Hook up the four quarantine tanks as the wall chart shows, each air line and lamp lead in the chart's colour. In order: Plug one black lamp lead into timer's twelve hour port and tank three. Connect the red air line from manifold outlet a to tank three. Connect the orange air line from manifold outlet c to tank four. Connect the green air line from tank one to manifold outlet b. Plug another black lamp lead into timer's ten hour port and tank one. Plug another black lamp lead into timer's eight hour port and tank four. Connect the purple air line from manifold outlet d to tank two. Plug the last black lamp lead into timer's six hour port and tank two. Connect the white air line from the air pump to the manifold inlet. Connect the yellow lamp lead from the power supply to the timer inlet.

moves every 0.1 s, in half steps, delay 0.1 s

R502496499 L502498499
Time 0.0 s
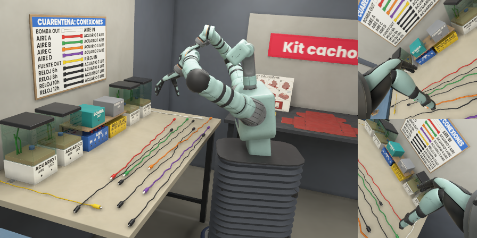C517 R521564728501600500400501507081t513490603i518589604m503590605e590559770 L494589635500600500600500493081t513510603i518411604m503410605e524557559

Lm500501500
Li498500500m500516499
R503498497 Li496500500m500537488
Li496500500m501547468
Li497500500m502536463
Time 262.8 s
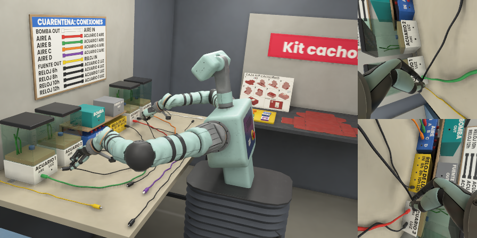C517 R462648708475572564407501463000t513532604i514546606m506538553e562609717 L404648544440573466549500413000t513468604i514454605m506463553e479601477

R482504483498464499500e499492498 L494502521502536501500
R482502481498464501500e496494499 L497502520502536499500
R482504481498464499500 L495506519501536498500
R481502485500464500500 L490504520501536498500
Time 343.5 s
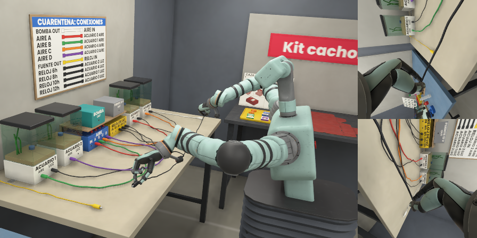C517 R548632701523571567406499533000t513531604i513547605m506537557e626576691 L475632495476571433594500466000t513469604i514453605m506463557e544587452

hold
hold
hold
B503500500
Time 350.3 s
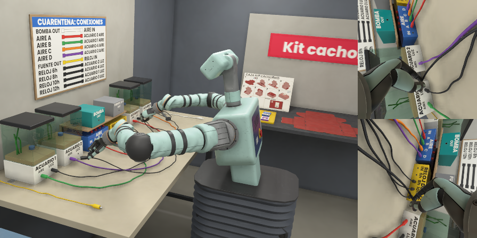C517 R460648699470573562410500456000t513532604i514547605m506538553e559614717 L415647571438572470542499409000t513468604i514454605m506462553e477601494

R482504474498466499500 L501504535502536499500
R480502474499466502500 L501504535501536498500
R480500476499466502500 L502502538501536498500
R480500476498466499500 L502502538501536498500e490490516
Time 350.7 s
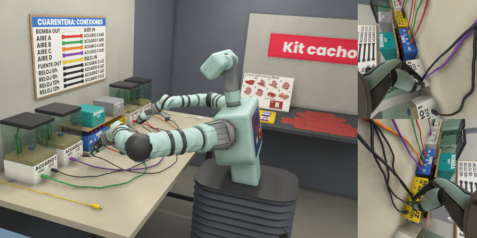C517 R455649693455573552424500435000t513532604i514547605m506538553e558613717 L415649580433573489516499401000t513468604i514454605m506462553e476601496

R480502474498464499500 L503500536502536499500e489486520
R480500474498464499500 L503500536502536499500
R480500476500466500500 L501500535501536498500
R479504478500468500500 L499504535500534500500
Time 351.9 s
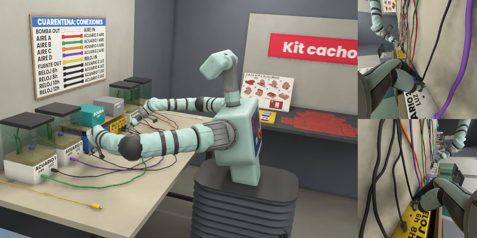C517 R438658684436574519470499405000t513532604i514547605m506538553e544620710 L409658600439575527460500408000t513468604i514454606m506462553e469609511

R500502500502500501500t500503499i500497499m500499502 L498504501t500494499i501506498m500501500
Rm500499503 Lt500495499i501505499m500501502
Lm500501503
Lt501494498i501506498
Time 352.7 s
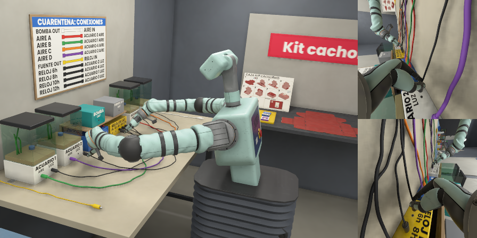C517 R438659684436574520470500405000t513531604i514547605m506537556e543621709 L408659601439574527460500408000t513469605i514454606m506463556e469610512

R489504510e482502489 L490500497
R485506510 L484502500
R483502510 L482500504
R488500505 L489498503
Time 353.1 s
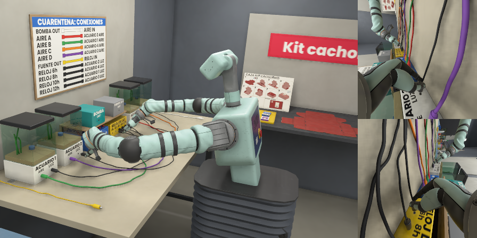C517 R435661686436574520470500404000t513531604i514547605m506537556e540621707 L405660601439575527460500408000t513469605i514454606m506463556e468612515

R495498503 L496496501
R496496501 L498496501
R496496501500502500500 L497496503
R495498497501510502500 L497498503501494502500
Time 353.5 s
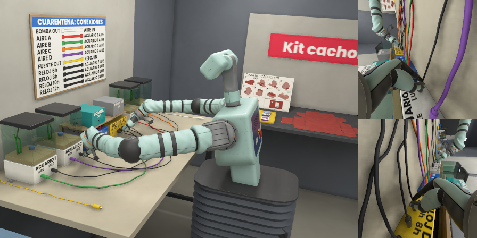C517 R433661687436574520470500405000t513531604i514547605m506537556e539622706 L403660601439574527460500408000t513469605i514454606m506463556e468613517

R493498494501516504500t501505499i501496499m500500501 L499498504501488502500
R493496496501512504500t500506498i501495498 L500498506501488502500e496482507
R494496500t500507498i501494498m500500499 L500498506501488502500t500493498
Rt500508498i501493498m500500498 L497498505
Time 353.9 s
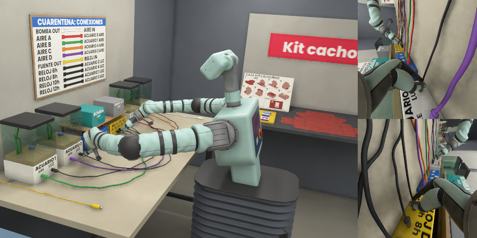C517 R432661686436573526462500407000t514532604i514547605m506537556e539621706 L403660602435573522468500405000t513469605i514454606m506463556e467609517

R496500501500500500500i501492497 L495498505t500492498i501507497
R496500501t500509497m500500498 Lt500491497i501508497m500500499
Ri501491497m500501498 Lt500489497i501509497
Li501510496m500500498
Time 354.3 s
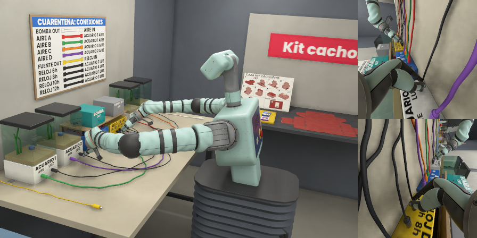C517 R432661686436573525463500407000t514532604i514547605m506537554e538621706 L403660603435573522469500405000t513469605i514454606m506463556e467609517

Lt501488496i502511496m500500498
Li502512496
R499498504t500510496i502490496 Lt501487495i502512495m500499498
R498498506 L499500502
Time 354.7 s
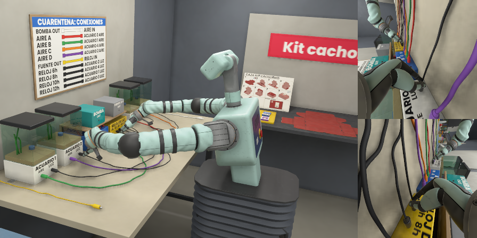C517 R432661686436573525463500407000t514532604i514546605m506538553e538621706 L403660603435573522469500405000t514468605i514454606m506463554e467609518

hold
hold
R497498503 L496500501
R495500505 L494500500
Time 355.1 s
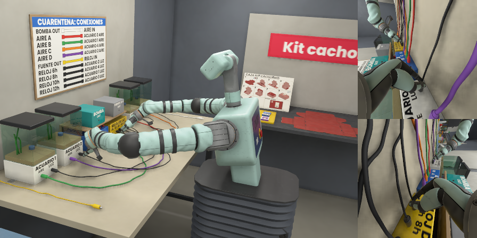C517 R432661687436573525463500407000t514531604i515546605m506538553e538621706 L402661603435573522469500405000t514468605i514454606m506462553e467610518

R492500506 L491498502
R490500508 L489500503
R487500509 L487500503
R485500508 L485500502
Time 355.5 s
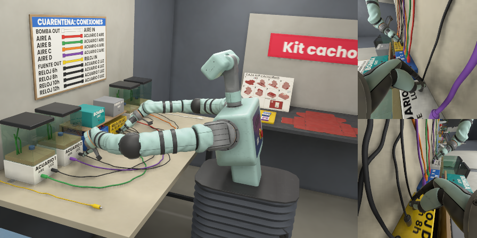C517 R431661687436573525463500407000t514531604i515546605m506538553e537622705 L402660603435573522469501405000t514469605i514455605m506462553e467611519

R484502506 L484502504
R486502507 L486502505
R485500508 L487500503
R485502510 L484502504
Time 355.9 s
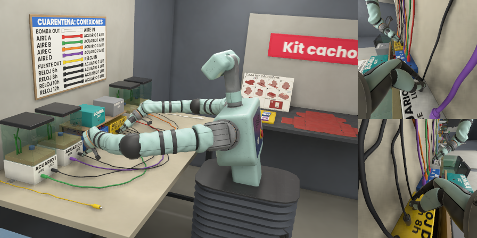C517 R430661687436573525463500407000t515531604i515546605m506538553e536622704 L401660604435573522469500405000t514469605i514455605m506462553e467612520

hold
hold
R492502508t499510497i500491497 L491502502i502511496
R498504506t499506498i500495498m500499502 L496502499t499491497i501506498m500500502
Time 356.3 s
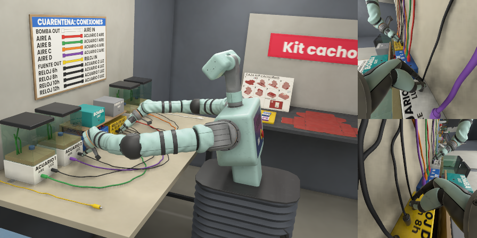C517 R430661687436573525463500407000t515532604i515546605m506538553e536622704 L401661604435573522469500405000t515469605i514455605m506462553e467612520

R503502503t499499500i499502500m500500505 L503502497t499500499i500498500m500501506
R508502500t498496500i498504500m500498507 L507500496t498501500i499497500
R509496498t499489501i498511501m500499507 L510490494t499507500i499491500m499501507
R511486499500500500500t499487501i498514500 L514476493t499513500i499486499
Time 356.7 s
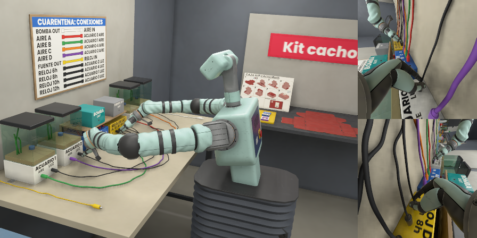C517 R431662688437573525462500407004t513528604i513551605m506536560e538621706 L401661603435573521469500405002t513471605i513451605m506463559e467610518

R513472497t500491500i499509500 L520456489500496500500t500511500m500500502
R517464498499500498500t500496500 L526440480499490498500t500506500i499494500m500500501
R522456504496498491500 L529428470498480491500m500500501
R524450513493498486500i500499500 L529422462497472487500e515412475
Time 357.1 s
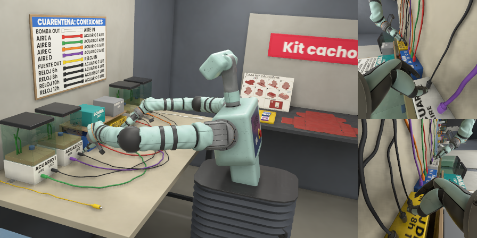C517 R434655688439575524463500407017t513519605i513560605m506536562e540617708 L406649599435575516477501403017t513481605i512440605m505463562e468597512

R530450527494498482500 L531424454497470487500i500501500e522416471
R535458540493496480500 L530426448498468485500
R535470549493496480500 L530428442498466485500
R532482552493498481500 L529434437500466485500
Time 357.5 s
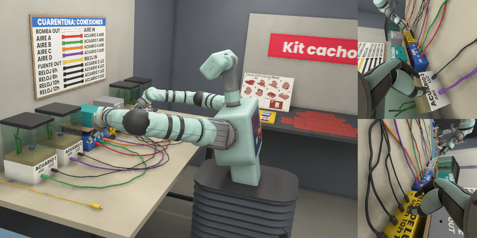C517 R441647696450584519465500406017t513519605i513559605m506536562e542611711 L412633587441581500501501400017t513481605i512440605m505463562e475581503

R528492549494498484500 L530442434500468485500
R527500545494498484500 L531448432500468485500
R525504538496498484500e489490495 L530460434502470486500
R520506532497498487500 L529474437503474488500
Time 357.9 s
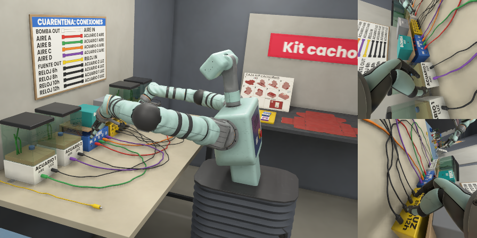C517 R447647706460591514467499406017t513519605i513559605m506536562e542609711 L419623572451587488525501403017t513481605i512440605m505463562e484575493

R517508527497500489500 L526488443503478490500
R515510523498500491500 L522496450501482490500
R512508518498500493500 L519502461500484492500
R509506513499500496500 L514504471502488494500
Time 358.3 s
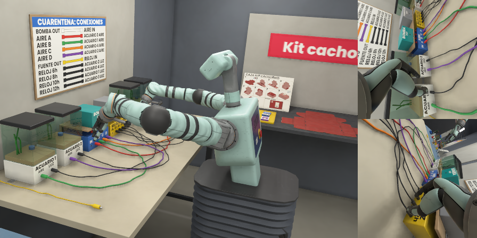C517 R451649711466593511467499406017t513519605i513559605m506536562e540609710 L424622561459590483539501408017t513481605i512440605m505463562e490575485

R506504508499500496500 L510504480501492496500
R505500503 L507502488
R504498501 L505500495500498500500
L502496499
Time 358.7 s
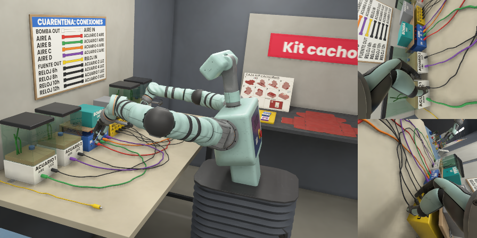C517 R451650713468594511467500406017t513519605i513559605m506536562e540609709 L425623558461591482543501410017t513481605i512440605m505463562e492575483

hold
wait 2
L502498499
B499498500
B496494500
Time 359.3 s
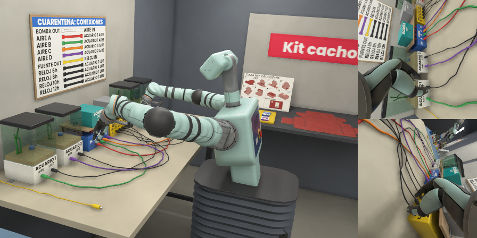C517 R451651713468594511467500406017t513519605i513559605m506536562e540609710 L425623558461591482543501410017t513481605i512440605m505463562e492575484

B492487500
B487480500
B482473500
B478466500
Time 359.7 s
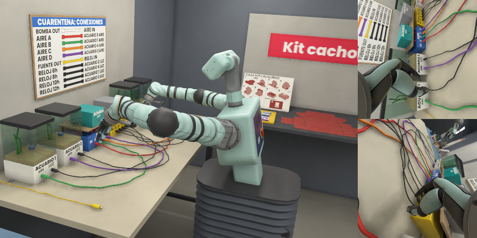C517 R457651717468594511467500406017t513519605i513559605m506536562e548609716 L431624562462591482543501410017t513481605i512440605m505463562e500575490

B475461500
B472457500
B469452500
B466448500
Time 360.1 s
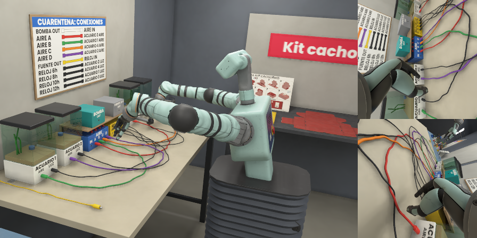C517 R474651731468594511467500406017t513519605i513559605m506536562e566609730 L448623576461591482543501410017t513481605i512440605m505463562e518575503

B464445500
B463443500
B463442500
B463442500
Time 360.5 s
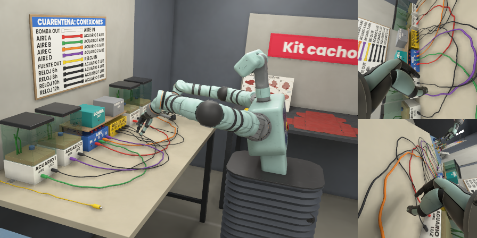C517 R498650749468594511467500406017t513519605i513559605m506536562e590609748 L472623594461590482543501410017t513481605i512440605m505463562e542575522

B463443500
B464444501
B465446500
B467450500
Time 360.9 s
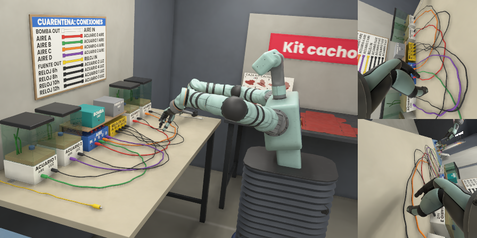C517 R522650767468594511467500405017t513519605i513559605m506536562e613609766 L496623612461590482543501410017t513481605i512440605m505463562e565575540

B470454500
B473458500
B476463500
B480470500
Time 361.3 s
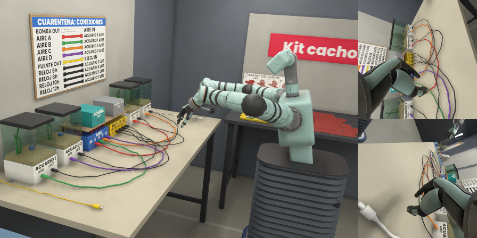C517 R541651782468594511467499406017t513519605i513559605m506536562e630609779 L515623627461590482543500410017t513481605i512440605m505463562e583575553

B484476500
B489482500
B493489500
hold
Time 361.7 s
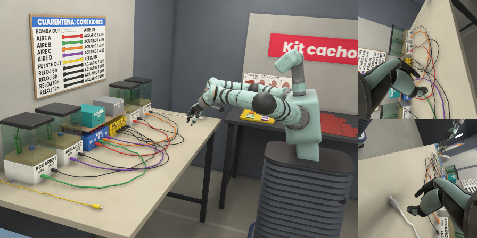C517 R550650789468594511467499406017t513519605i513559605m506536562e638609785 L524623634461590482543500410017t513481605i512440605m505463562e591575559

hold
hold
hold
hold
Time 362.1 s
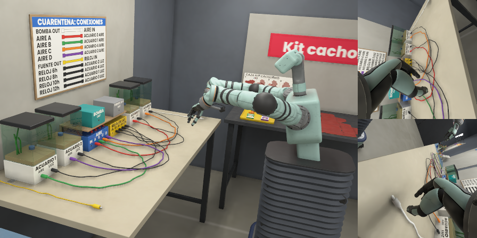C517 R550651788468594511467500405017t513519605i513559605m506536562e639609785 L524624634462591482543501410017t513481605i512440605m505463562e591575559

hold
hold
hold
R502506499
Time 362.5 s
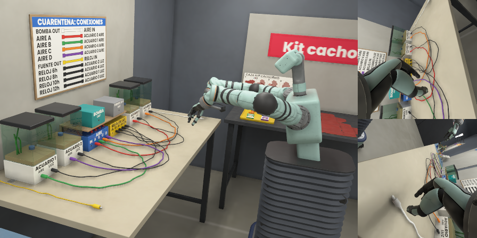C517 R550651789468594511467500405017t513519605i513559605m506536562e639609785 L524623634461590482543501410017t513481605i512440605m505463562e591575559

R504516501
R506526502
R504532501
R504532501502502501500
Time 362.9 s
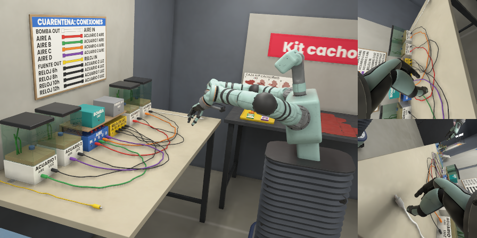C517 R551655789468594511467500405017t513519605i513559605m506536562e638612785 L524623634461591482543501410017t513481605i512440605m505463562e591575559

R504530501
R504524501
R504520499
R502516499
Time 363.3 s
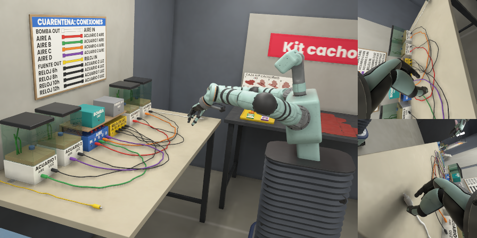C517 R551662790468594512466500406017t513519605i513559605m506536562e639615784 L524623634461591482543501410017t513481605i512440605m505463562e591575559

R502510499t500503500i500498500
R502506499t501507499i501494499
R502502499t500502500i500498500
Rt501507499i501493499
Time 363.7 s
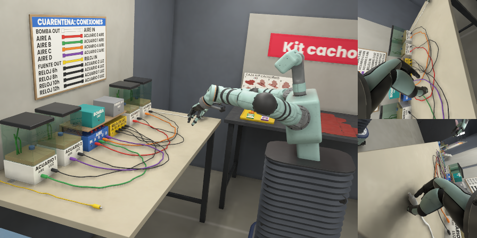C517 R551665789468594512466500406011t513522604i513556605m506536562e638617784 L524623634461591482543501410017t513481605i512440605m505463562e591575559

Rt500501500i500500501
Rt500503500i500497500
Rt500503500i500497500
Ri500496500
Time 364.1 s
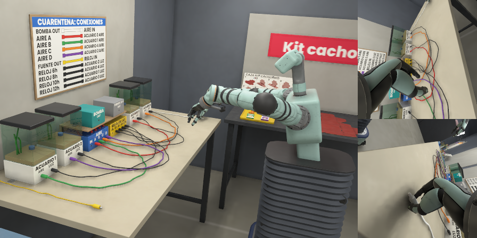C517 R551665789468594512466500406007t513525604i513553605m506536562e638617784 L524623634461590482543501410017t513481605i512440605m505463562e591575559

Rt500504500
Rt499500500i499500500
Rt501510497i502490497m500500499
Rt502521492i504480491m500500497
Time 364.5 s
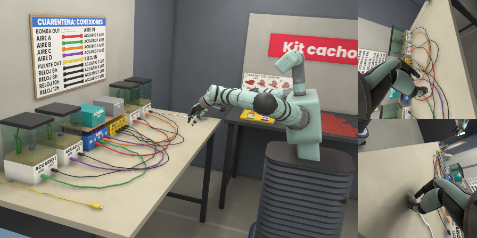C517 R551665789468594512466500406005t513527604i513552605m506536562e638617784 L524623634461591482543501410017t513481605i512440605m505463562e591575559

Rt503527487i505473486
Rt503525488m500500497
R504500499t504526488m500500497
hold
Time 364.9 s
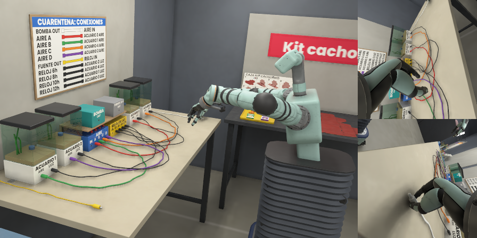C517 R551665789468594512466500406001t512530604i514550605m506536559e639617784 L524623634461591482543501410017t513481605i512440605m505463562e591575559

Rm500500497
R502498501
R504488499
R507476498m500500498
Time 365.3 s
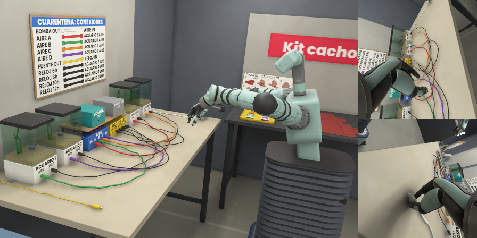C517 R551665789468594512466500406001t512529604i514550605m506536555e639616784 L524623634461591482543501410017t513481605i512440605m505463562e591575559

R512454493t504519492i503480491
R520436487t503512496i501487495m500501498
R532420482499502502500e536456526
R540412475498506501500t503516494i503484494e544450528
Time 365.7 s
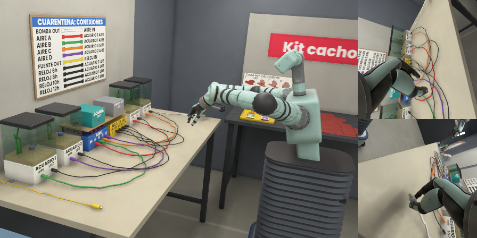C517 R554654788468594512466501406003t513529604i513550605m506537553e646609789 L524623634461591482543501410017t513481605i512440605m505463562e591575559

R547410471498510499500t503519492i503482492m500501499
R552410468498514499500t503522491i504479491
R552414466498518499500t503524489i505477489
R555416465498520499500t503526488i505474487
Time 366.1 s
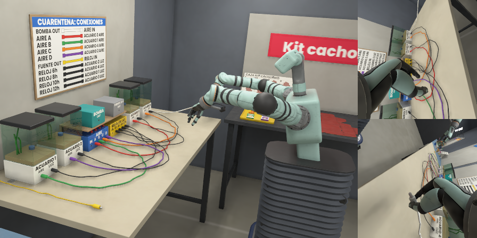C517 R564635782469594516457501410003t514529604i513550605m506538552e659598794 L524623634461591482543501410017t513481605i512440605m505463562e591575559

R555414465498522499500
R554416461498522499500
R553418456498522499500
R550420451498522499500
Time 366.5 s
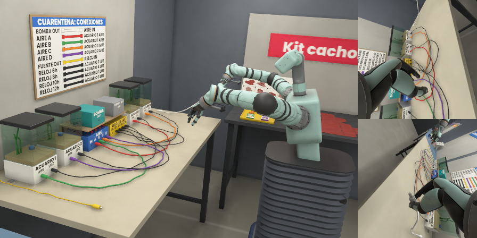C517 R576618773471594521443500418003t513529604i514550605m506538552e672587795 L524623634461591482543501410017t513481605i512440605m505463562e591575559

R545424442498522499500
R539428432498522499500
R529438421498522499500
R517452412498522499500
